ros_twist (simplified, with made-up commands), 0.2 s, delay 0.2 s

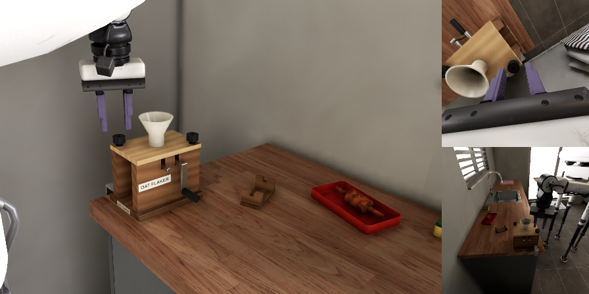R 778 162 985, 3 1 -100, -60 80 -1, 34. Base. Camera 102 -248 1261, 89 26 -38, 30 -95 5

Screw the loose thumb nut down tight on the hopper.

twist: {linear: {x: -0.130, y: -0.042, z: 0.055}, angular: {x: -0.21, y: -0.94, z: 1.64}}
gripper: {position: 0.034}
cmd_vel: {linear: {x: 0.000, y: 0.000}, angular: {z: 0.00}}
